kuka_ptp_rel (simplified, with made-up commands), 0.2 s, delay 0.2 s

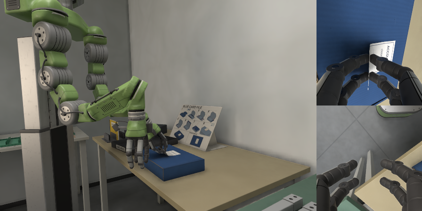R joints 16 1 21 90 121 146 15, 462 -310 141, 0 0 -100, 0 100 0, 39, tips 18 -27 146, 18 27 146, -18 27 146, -18 -27 146. L joints -39 -6 31 70 117 106 43, 487 25 89, 40 30 -87, 69 53 50, 0, tips 18 6 146, 18 -6 146, -18 -6 147, -18 6 147. Torso joints 816. Base. Camera 660 -1003 388, -17 98 -7, 98 17 -4

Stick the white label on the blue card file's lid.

L: GRIP(0.6)
